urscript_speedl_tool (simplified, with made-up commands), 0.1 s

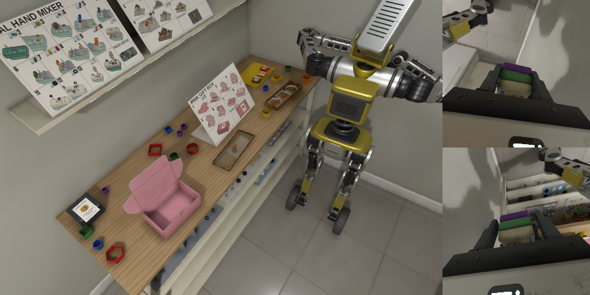R 763 1001 1304, -33 91 24, -58 0 -82, 72. L 734 999 1327, 33 91 -23, 58 -1 82, 56. Base. Camera 1133, -7 74 67, 100 10 0

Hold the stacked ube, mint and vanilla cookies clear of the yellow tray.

right: speedl(in_tool([0.000, 0.000, 0.000, 0.00, 0.00, 0.00]), a=5)
right: rq_move(102)
left: speedl(in_tool([0.000, 0.000, 0.000, 0.00, 0.00, 0.00]), a=5)
left: rq_move(139)
set_base([0.000, 0.000, 0.00])
